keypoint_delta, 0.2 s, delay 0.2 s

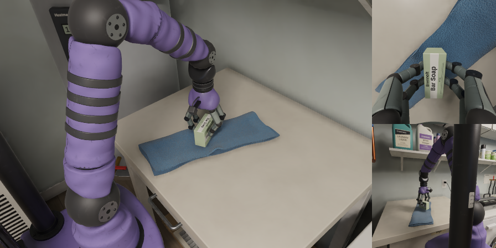R 8 614 721, 0 100 0, -92 0 39, 30, tips 19 -22 146, 18 24 146, -18 23 146, -18 -23 146. Camera 1582, -6 63 77, 100 9 0

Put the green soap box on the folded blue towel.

R497520503487500508514500496t500509497i500488497m500487496r500513496
